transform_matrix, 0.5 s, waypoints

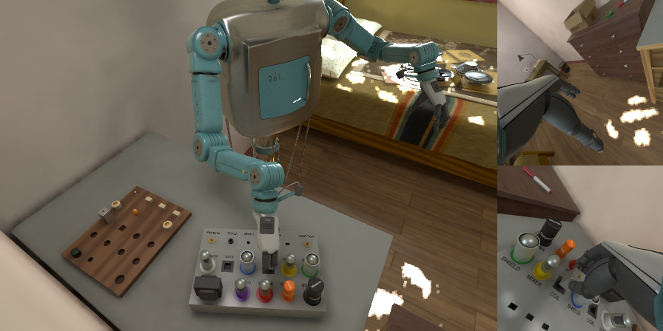R 552 -314 124, 0 -1 -100, 85 -53 1, 22, tips 15 29 124, 24 66 125, 6 66 125. L 397 423 205, 0 0 -100, -100 0 0, 96, tips 15 12 123, 21 -106 124, 4 -106 125. Base. Camera 862 -517 816, -64 32 -70, 47 88 -3
right matrix: 0.525 0.851 0.002 0.552 0.851 -0.525 -0.006 -0.314 -0.004 0.005 -1.000 0.124; gripper: 0.022; thumb: 0.015 0.029 0.124; index: 0.024 0.066 0.125; middle: 0.006 0.066 0.125
left matrix: 0.000 -1.000 0.000 0.397 -1.000 0.000 0.000 0.423 0.000 0.000 -1.000 0.205; gripper: 0.096; thumb: 0.015 0.012 0.123; index: 0.021 -0.106 0.124; middle: 0.004 -0.106 0.125
base: 0.000 0.000 0.000

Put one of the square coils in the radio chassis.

right matrix: 0.528 0.850 0.004 0.552 0.850 -0.528 -0.005 -0.314 -0.002 0.006 -1.000 0.116; gripper: 0.007; thumb: 0.019 0.062 0.109; index: 0.022 0.047 0.119; middle: 0.005 0.050 0.117
left matrix: 0.000 -1.000 0.000 0.396 -1.000 0.000 0.000 0.423 0.000 0.000 -1.000 0.206
base: 0.000 0.000 0.001
